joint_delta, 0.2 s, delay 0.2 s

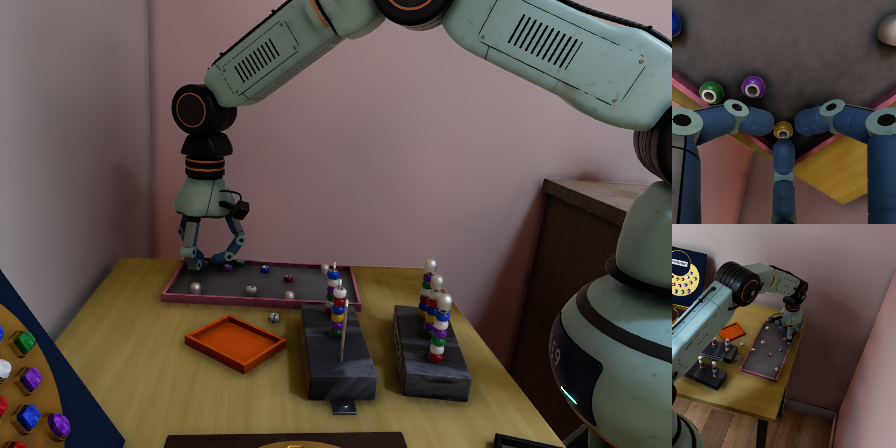R joints 12 53 66 2 53 -38, 600 -136 832, -1 0 -100, 91 41 -1, 19, tips 0 -17 133, 15 9 133, -15 9 133. Torso joints 271. Base. Camera 344 601 1150, 6 -95 -29, -99 -9 9

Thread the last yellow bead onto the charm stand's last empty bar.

R500492505500503501500t500500500i500500500m501500500 B500500500
